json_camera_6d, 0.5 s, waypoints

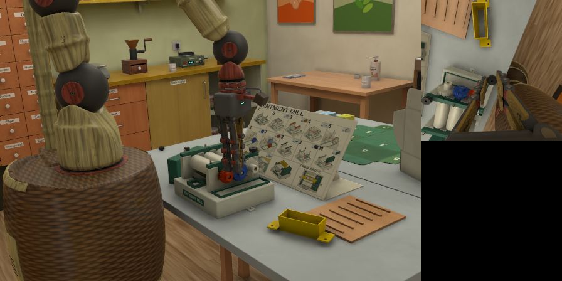R 62 54 1151, 6 96 27, -57 25 -78, 21. Base. Camera 1254, -6 -96 -28
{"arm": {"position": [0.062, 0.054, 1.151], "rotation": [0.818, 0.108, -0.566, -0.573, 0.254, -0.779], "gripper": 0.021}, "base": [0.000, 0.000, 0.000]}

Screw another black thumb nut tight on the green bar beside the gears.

{"arm": {"position": [0.010, 0.015, 1.223], "rotation": [0.970, 0.012, -0.244, -0.237, 0.284, -0.929], "gripper": 0.010}, "base": [0.000, 0.000, 0.000]}
